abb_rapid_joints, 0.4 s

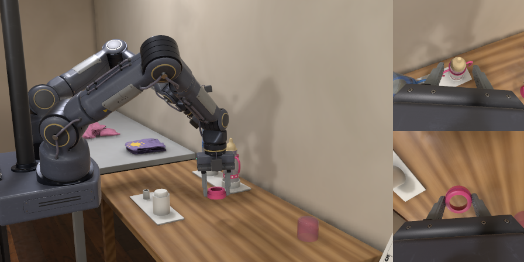R joints 33 46 30 99 121 -52 -35, 478 -293 88, 0 -4 -100, 92 -40 2, 56. L joints 2 61 42 89 72 -38 68, 624 -65 202, 64 -32 -70, -45 -90 0, 62. Torso joints 578. Base. Camera -165 -1463 595, 43 87 -23, 89 -45 -2
T_ROB_R: MoveAbsJ [33.0,45.6,30.3,98.9,121.0,-52.4,-35.0], vmax, fine, tool0;
T_ROB_R: g_MoveTo 56.3;
T_ROB_L: MoveAbsJ [2.3,61.4,42.1,89.4,72.2,-38.3,68.4], vmax, fine, tool0;
T_ROB_L: g_MoveTo 62.3;
Set_torso [578.2];
Set_base [0.0,0.0,0.0];

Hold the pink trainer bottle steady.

T_ROB_R: MoveAbsJ [29.8,43.8,35.2,96.4,121.8,-59.6,-49.2], vmax, fine, tool0;
T_ROB_R: g_MoveTo 51.8;
T_ROB_L: MoveAbsJ [0.0,69.7,39.2,93.4,45.6,-50.7,99.2], vmax, fine, tool0;
T_ROB_L: g_MoveTo 65.7;
Set_base [-0.1,0.1,0.0];
